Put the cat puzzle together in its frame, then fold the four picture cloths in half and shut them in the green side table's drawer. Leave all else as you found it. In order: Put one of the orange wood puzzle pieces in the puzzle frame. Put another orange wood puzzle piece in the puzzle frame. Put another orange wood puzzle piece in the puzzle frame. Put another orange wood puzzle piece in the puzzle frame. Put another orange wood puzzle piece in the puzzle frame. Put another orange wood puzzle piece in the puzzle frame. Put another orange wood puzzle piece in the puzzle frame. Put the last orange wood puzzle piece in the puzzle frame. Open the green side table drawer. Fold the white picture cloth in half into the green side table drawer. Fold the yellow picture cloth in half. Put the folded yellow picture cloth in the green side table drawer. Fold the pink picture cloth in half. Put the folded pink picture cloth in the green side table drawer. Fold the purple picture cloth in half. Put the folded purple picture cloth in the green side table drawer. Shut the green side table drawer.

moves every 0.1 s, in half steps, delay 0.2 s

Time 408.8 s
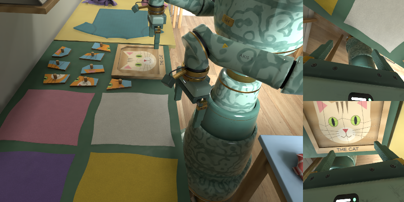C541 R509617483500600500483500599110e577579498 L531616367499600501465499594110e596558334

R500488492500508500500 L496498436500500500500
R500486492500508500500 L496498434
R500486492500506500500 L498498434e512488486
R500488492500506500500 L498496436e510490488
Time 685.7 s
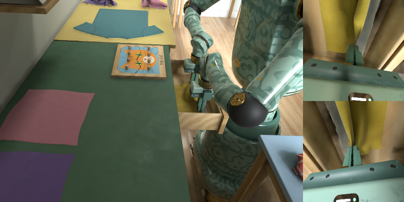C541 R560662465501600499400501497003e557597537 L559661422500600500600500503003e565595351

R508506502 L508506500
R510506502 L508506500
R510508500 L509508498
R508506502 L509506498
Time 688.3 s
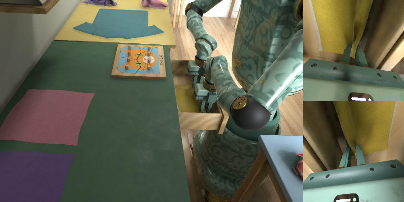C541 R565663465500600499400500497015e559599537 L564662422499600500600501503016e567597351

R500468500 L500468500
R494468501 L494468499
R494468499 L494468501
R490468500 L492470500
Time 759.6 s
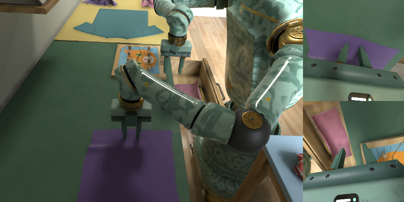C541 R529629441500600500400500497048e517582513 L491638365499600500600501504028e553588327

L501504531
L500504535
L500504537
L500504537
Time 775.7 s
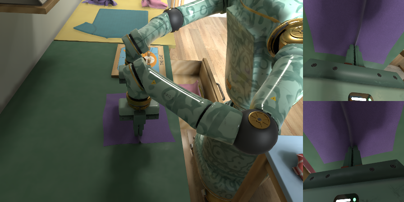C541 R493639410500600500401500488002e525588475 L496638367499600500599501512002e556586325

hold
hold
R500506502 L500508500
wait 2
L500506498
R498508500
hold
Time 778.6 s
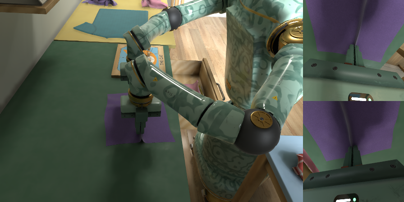C541 R495636411500600500401500488002e523587478 L499635368499600500599501512002e557584323

R526484512 L526484512
R522488511 L521488509
R515492507 L515492507
R507496504
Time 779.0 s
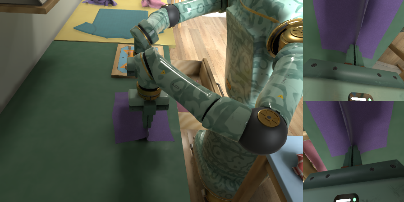C541 R501632414500600500401500488002e521586483 L505631371499600500599501512002e558582322

hold
R502500500 L502500500
hold
hold
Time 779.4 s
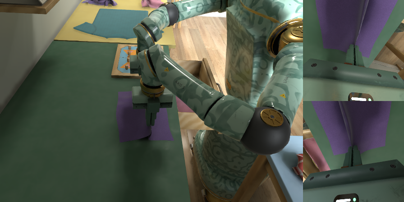C541 R502632414501600500401501488002e521586483 L506631371499600500599501512002e558581321

R502498500 L502498500
R502488500500500502500e500480502 L502488500e502488500
R502472500e506456501 L502472500e503468503
R502456500e513440499 L502456500500500502500e507454506
R502446500e515434497 L502448500e509448506
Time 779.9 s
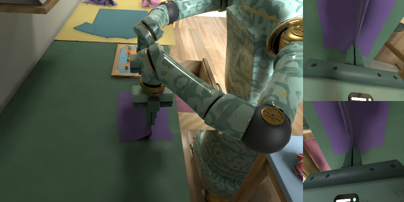C541 R502627414500600500401500488002e521581484 L506626371499600500599501512002e559578322

R502448500e515440497 L502448500e507448508
R502458500e515452495 L500456500e507454508
R502460500e517456496 L500460500e507456508
R502460500e518456494 L500460500e508456508
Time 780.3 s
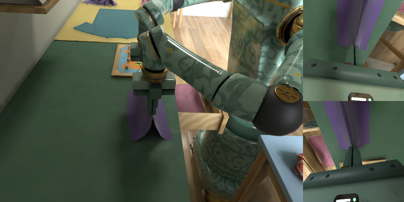C541 R502617414500600500401500488002e525567483 L506615371499600500599501512002e561567323

R502460500e518456494 L502460500e508456508
R500462500e518460494 L502462500e507458508
R500468502e518466492 L500468500e507462508
R500480502e518474492 L500480500e506470510
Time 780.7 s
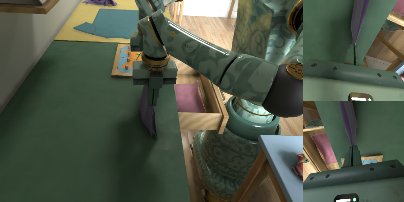C541 R502608414500600500401500488002e529558481 L506607371499600500599501512002e562557325

R500494500500500500500e511490494 L500494500
L500500500500500500500
hold
hold
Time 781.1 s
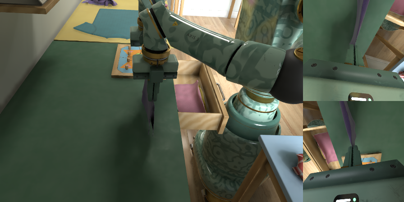C541 R502607414500600500401500488002e531555480 L506606371499600500599501512002e563553326

hold
hold
hold
hold
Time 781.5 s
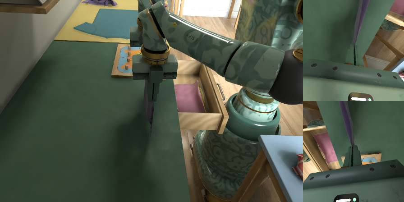C541 R502607414500600500401500488002e531555480 L506606371499600500599501512002e563553326

hold
hold
hold
hold
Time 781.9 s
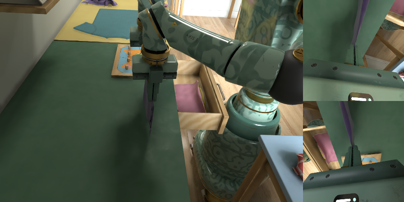C541 R502607414500600500401500488002e531555480 L506605371499600500599501512002e563553326

hold
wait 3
R509498504 L509500506
R520498511500502500500 L520500511500502500500
R531498517 L529498517
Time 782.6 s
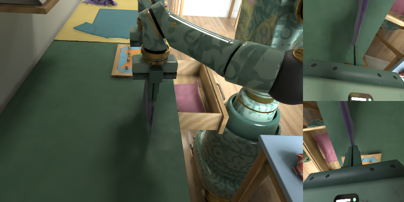C541 R503607415500600500401500488002e531555481 L507606372499600500599501511002e563553326

R538498521500504500500 L536498522500504500500
R542500522500504500500 L538498525
R542500522500504500500 L540500523500504498500
R542500522500504498500 L538500523500504498500
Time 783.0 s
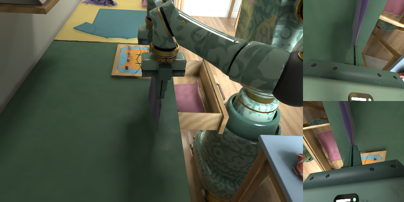C541 R510607419499600500400499491002e529555489 L513606376499600500600501509002e565553324

R544498522500504498500 L540500523500504500500
R544498522500504498500 L540498525500504500500
R542500522500504500500 L538498525500504500500
R541500519500504500500 L536500524500504498500
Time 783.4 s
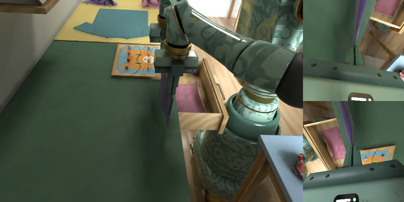C541 R521607424500600499400500494002e527555496 L523606382499600500600501506002e566553323

R542498522500504498500 L535502526500504498500
R537500527 L530502531
R532504534 L524502538
R524504538 L522504542
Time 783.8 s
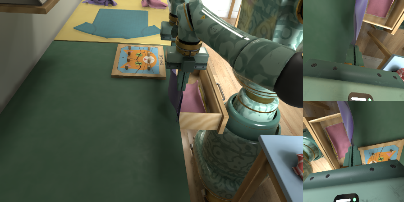C541 R529607430500600499400500496002e527554502 L530606388499600500600501504002e565553324

R522504540e502508539 L520506539
R522506540 L520506539
R522506542502502500500 L520504541
R522506542 L520504541
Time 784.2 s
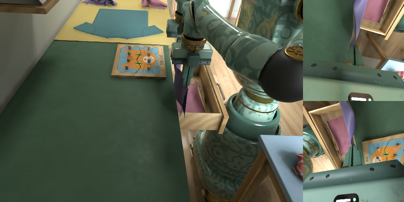C541 R534608438500600499400500497002e527555510 L534608397500600500600500504002e560553329

R520506541500500500500 L520506539
R515508542 L514508540
R511508543 L505510542
R507510544 L503510544
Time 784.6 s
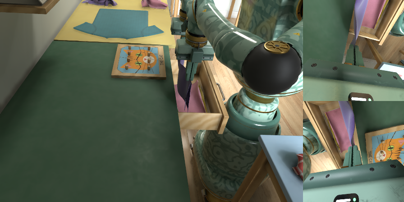C541 R538610448500600499400500497002e528555519 L537610406500600500600500504002e554554335

R502512546 L503510544
R502512546e515516544 L503510544
R502512546 L501512541
R502516539 L501518533
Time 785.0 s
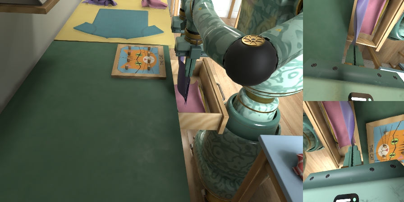C541 R538613458500600499400500497002e531558529 L538612416500600500600500504002e548556343

R501524531 L501526525
R500534520 L500534516
R497542512502500500500 L498542508
R497546505 L497544503500502502500
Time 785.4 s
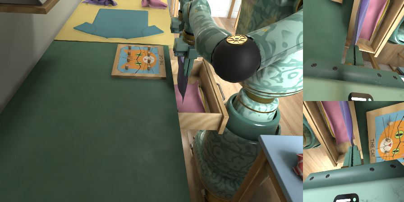C541 R538619464500600499400500497002e535562536 L537619421500600500600500504002e546560349

R497546503 L497542503
R495544503 L496542501e512538503
R496542501 L496542499
R496534499 L496534499
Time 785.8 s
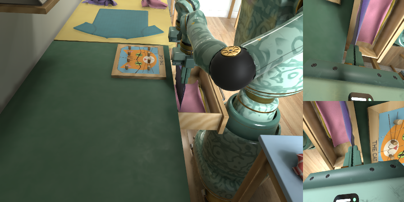C541 R537630465500600500400500497002e537569537 L536629422500600500600500503002e547568350

R498524500 L498522500
R500512502 L498510500
R500504500 L500502500
L502500500
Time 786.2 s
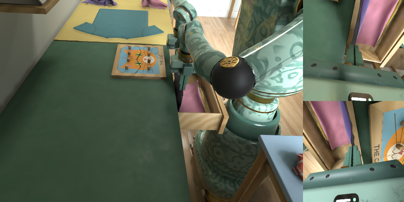C541 R536634465500600500400500497002e539573537 L536633421499600500600501503002e549572351

hold
hold
hold
hold
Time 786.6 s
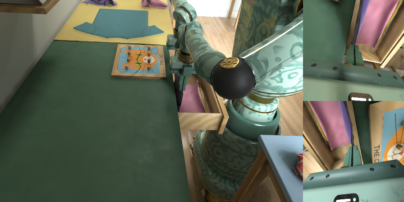C541 R536634465500600500400500497002e539573537 L536633421499600500600501503002e549572351

hold
hold
R504504501 L504504501
R506510499 L506510501
R511514498 L510514500
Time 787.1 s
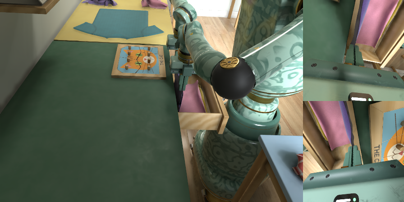C541 R537635465500600500400500497002e539573537 L536634422500600500600500503002e549572351

R515518499e510520500 L515518499
R516518500 L518518500
R518518500 L520518500
R520520500 L518518500
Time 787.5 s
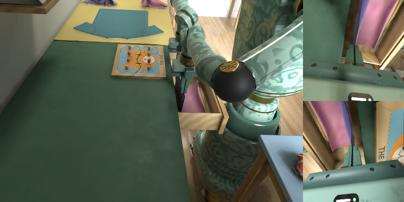C541 R540639464500600500400500497002e540577537 L539638422499600500600501503002e550575351

R520520500 L518518500
R518518502 L520518500
R518518502 L520518500
R518518500 L518518500
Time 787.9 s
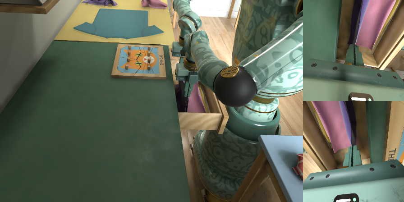C541 R544643465500600500400500497002e542580537 L543642422499600500600501503002e552578350

R518518500 L518518500
R518518500 L518518500
R520518500 L520518500
R520518500 L520518500
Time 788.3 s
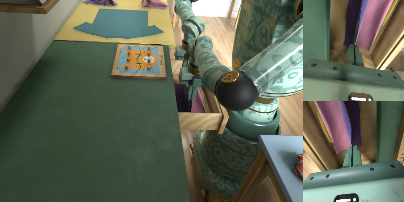C541 R548648465500600500400500497002e544583537 L548647422499600500600501503002e554581350

R518518500 L518518500
R518518500 L518518500
R518518500 L520518500
R518518502 L520518500
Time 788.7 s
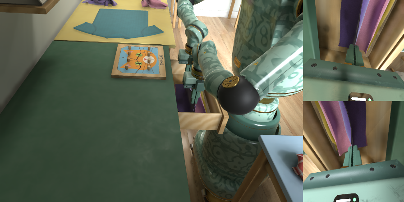C541 R552652465500600500400500497002e546586536 L552651422499600500600501503002e556584351

R518518502 L518516502
R516514501 L514514501
R510510500 L510510500
R506504499 L506504499
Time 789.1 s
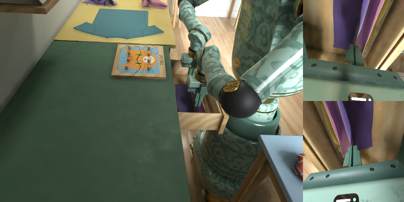C541 R555655465500600500400500497002e548589536 L555654422499600500600501503002e558587351

hold
hold
R500500500 L500500500
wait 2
R502502500 L504502501
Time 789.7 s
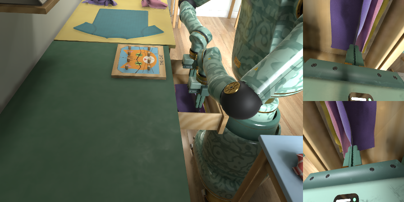C541 R556656465500600500400500497002e549589536 L555655422499600500600501503002e558587351

R506504501 L506504501
R508506502 L506506499
R508508500 L506506499
R508508500 L508508500
R508508500 L510508500
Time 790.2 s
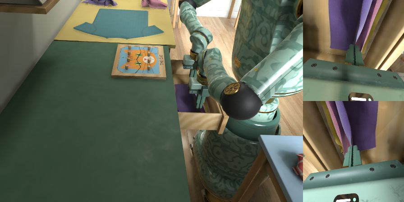C541 R557657465500600500400500497002e550590536 L557656422499600500600501503002e559588351

R508508502 L508508502
R508508502 L508506502
R508506502 L508506500
R508506500 L508506500
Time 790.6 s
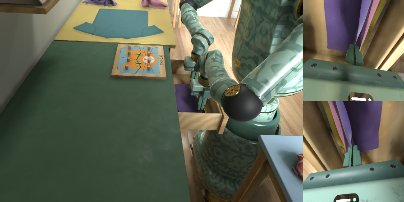C541 R559659465500600500400500497002e551591536 L558658422500600500600500503002e560590351

R510506500 L510506500
R512504501 L510504500
R512500501 L510502500
R510500500 L512500501
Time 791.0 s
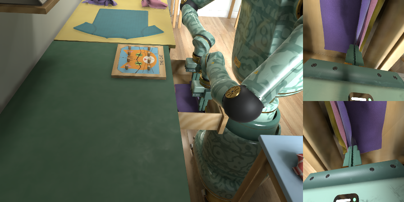C541 R561661465500600500400500497002e552593536 L560659422500600500600500503002e561591351

R511502498 L512500501
R513502499 L512500501
R512500501 L512500501
R512500501 L512502501
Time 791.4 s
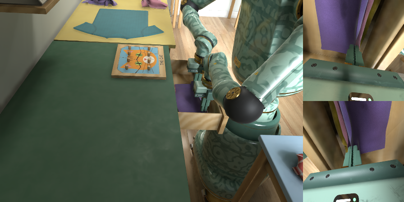C541 R563661465500600500400500497002e552593536 L562660422499600500600501503002e561591351

R512502501 L510502500
R510502500 L510500500
R508500500 L508500500
hold
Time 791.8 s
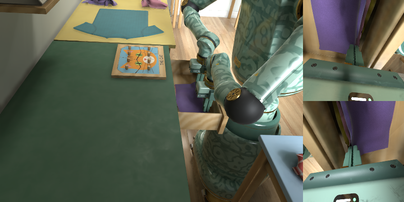C541 R566661465500600500400500497002e553594536 L565660422499600500600501503002e562592351

hold
R500500500
hold
R500500500500500500510 L500500500500500500510
hold
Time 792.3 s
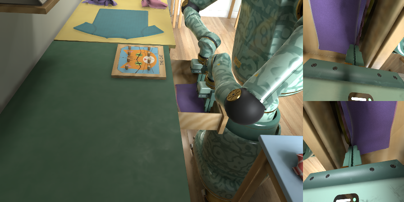C541 R566661465500600500400500497007e553594536 L566660422499600500600501503003e562592351

hold
L502498500
hold
hold
L500500500
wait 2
R502496500 L502496500
R504490501 L502492500
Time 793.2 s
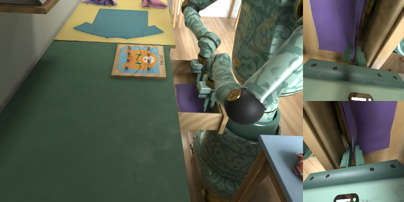C541 R566661465500600500400500497012e553594536 L566660422499600500600501503012e562592351

R502486500 L502486500
R500484500 L500482498
R498482500 L498482500
R496482499 L496484501
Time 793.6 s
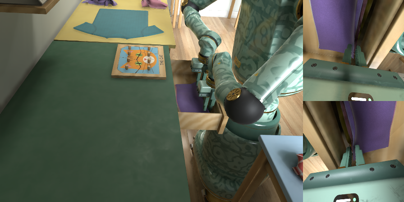C541 R566659465500600500400500497012e552594536 L566658422499600500600501503012e561591351

R494484501 L492484500
R494484501 L492484500
R494488499 L494488501
R496492499 L496492499
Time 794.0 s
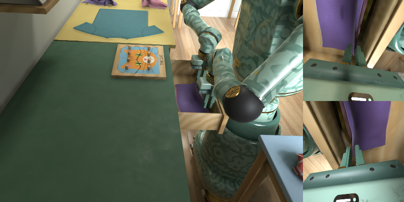C541 R565655465500600500400500497012e551592536 L565654422499600500600501503012e560589351

R498494500 L498494500
hold
hold
hold
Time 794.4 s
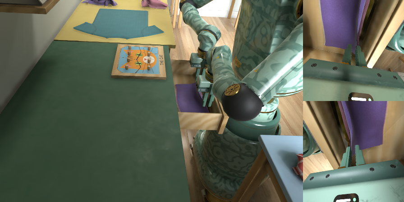C541 R564654465500600500400500497012e550591536 L564653422500600500600500503012e559588351

R500496500 L502496500
R500486500e502482500 L500486500e504484501
R500470500e504462499 L500470500500500502500e506462501
R502456500e504448499 L502458498e504446501
R502450500e502446500 L502450500e500440500
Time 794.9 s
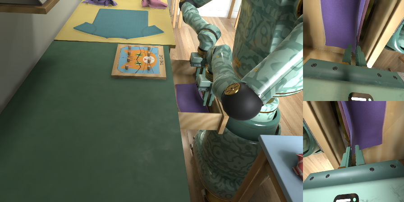C541 R564651465500600500400500497012e550587536 L563650422499600500600501503012e559584351

R500450500e502446500 L498448500e500442500
R500458500e504452499 L500458500e504450501
R500460500e506452499 L502462500e506452501
R500458500e506450499 L502460500e506450501
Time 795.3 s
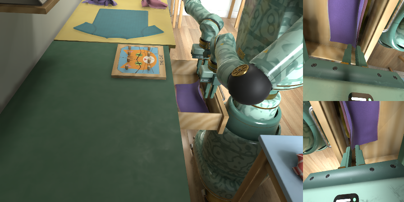C541 R564641465500600500400500497012e551575536 L563640422499600500600501503012e560572351

R500460500e506450499 L500460500e506450501
R502460500e504450499 L500458500e506450501
R502458500e504452499 L500458500e506450501
R500460500e506454499 L500462500e506452501
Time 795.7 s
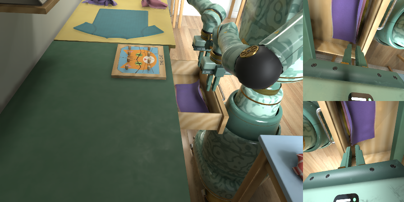C541 R564632465500600500400500497012e552564536 L564631422499600500600501503012e561561352

R500470500e506458499 L502470500e506456501
R502480500e507464497 L502478500500500498500e505464503
Le504482501
hold
